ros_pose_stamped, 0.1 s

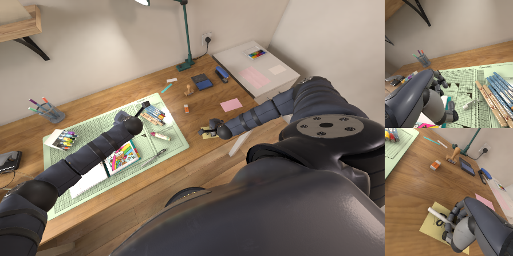R 398 -321 747, 1 3 -100, 92 -40 0, 0, tips 18 36 106, 19 54 107, 7 45 63, -10 43 56, -22 42 51. L 602 50 866, 29 -11 -95, -83 -52 -20, 20, tips 17 -22 107, 17 -71 108, 6 -44 74, -10 -40 66, -22 -39 60. Camera 108 -32 1486, 43 -24 -87, -49 -87 0
right_pose: {position: {x: 0.3982, y: -0.3211, z: 0.7466}, orientation: {x: -0.837, y: -0.547, z: -0.015, w: 0.010}}
right_gripper: {position: 0.0000}
right_thumb: {thumb_x: 0.0185, thumb_y: 0.0359, thumb_z: 0.1061}
right_index: {index_x: 0.0189, index_y: 0.0543, index_z: 0.1068}
right_middle: {middle_x: 0.0067, middle_y: 0.0450, middle_z: 0.0625}
right_ring: {ring_x: -0.0104, ring_y: 0.0428, ring_z: 0.0558}
right_little: {little_x: -0.0219, little_y: 0.0417, little_z: 0.0513}
left_pose: {position: {x: 0.6021, y: 0.0501, z: 0.8656}, orientation: {x: -0.856, y: 0.491, z: -0.157, w: 0.026}}
left_gripper: {position: 0.0201}
left_thumb: {thumb_x: 0.0171, thumb_y: -0.0223, thumb_z: 0.1069}
left_index: {index_x: 0.0170, index_y: -0.0713, index_z: 0.1075}
left_middle: {middle_x: 0.0063, middle_y: -0.0436, middle_z: 0.0741}
left_ring: {ring_x: -0.0100, ring_y: -0.0400, ring_z: 0.0660}
left_little: {little_x: -0.0217, little_y: -0.0393, little_z: 0.0596}

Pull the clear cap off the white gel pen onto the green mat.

right_pose: {position: {x: 0.3983, y: -0.3211, z: 0.7466}, orientation: {x: -0.837, y: -0.547, z: -0.015, w: 0.010}}
right_gripper: {position: 0.0002}
right_thumb: {thumb_x: 0.0190, thumb_y: 0.0343, thumb_z: 0.1061}
right_index: {index_x: 0.0189, index_y: 0.0558, index_z: 0.1068}
right_ring: {ring_x: -0.0101, ring_y: 0.0423, ring_z: 0.0559}
right_little: {little_x: -0.0215, little_y: 0.0417, little_z: 0.0513}
left_pose: {position: {x: 0.6022, y: 0.0500, z: 0.8655}, orientation: {x: -0.856, y: 0.491, z: -0.157, w: 0.026}}
left_gripper: {position: 0.0199}
left_thumb: {thumb_x: 0.0172, thumb_y: -0.0218, thumb_z: 0.1069}
left_index: {index_x: 0.0170, index_y: -0.0715, index_z: 0.1082}
left_middle: {middle_x: 0.0064, middle_y: -0.0436, middle_z: 0.0742}
left_ring: {ring_x: -0.0100, ring_y: -0.0400, ring_z: 0.0662}
left_little: {little_x: -0.0216, little_y: -0.0387, little_z: 0.0589}
